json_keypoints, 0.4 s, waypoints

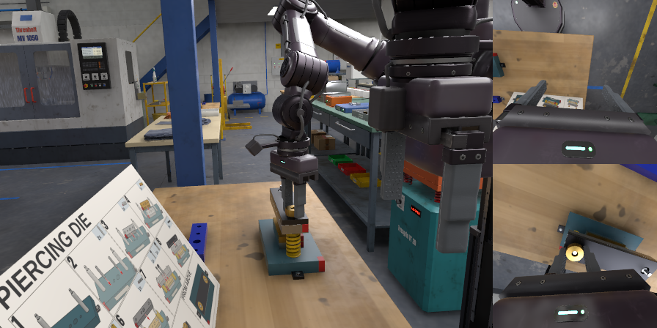R 380 -16 135, 0 0 -100, 41 -91 0, 32. L 337 408 297, 0 -1 -100, 3 100 -1, 110. Base. Camera 508 730 431, -4 -97 -25, -100 5 -4
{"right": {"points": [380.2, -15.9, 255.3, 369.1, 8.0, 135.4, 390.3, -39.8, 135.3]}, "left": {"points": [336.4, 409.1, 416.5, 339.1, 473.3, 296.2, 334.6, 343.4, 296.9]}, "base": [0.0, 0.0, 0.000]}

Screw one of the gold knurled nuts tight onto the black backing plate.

{"right": {"points": [381.2, -15.5, 255.3, 385.7, -7.5, 135.3, 375.8, -24.9, 135.4]}, "left": {"points": [337.0, 409.3, 416.2, 339.1, 473.7, 295.9, 335.8, 343.7, 296.5]}, "base": [-0.2, 0.0, 0.000]}
